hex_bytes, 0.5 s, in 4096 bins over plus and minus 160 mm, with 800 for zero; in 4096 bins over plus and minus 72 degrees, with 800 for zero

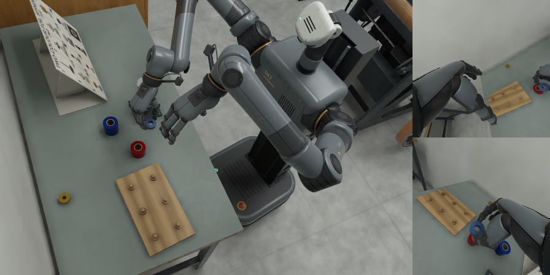R -47 1077 671, 20 96 -18, -70 1 -71, 19, tips 16 22 124, 26 69 125, 6 45 64, -14 42 56. L 57 823 520, 0 100 0, 83 0 56, 96, tips 17 13 122, 29 -106 123, 6 -107 125, -18 -107 121. Base. Camera 2058, 12 86 50, 99 -14 0

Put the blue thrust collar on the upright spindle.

48F5CC45F80E7FF7C8F7F800800800800800800800800800800800800800800800800800800000800800800800800800800800800800800800800800800
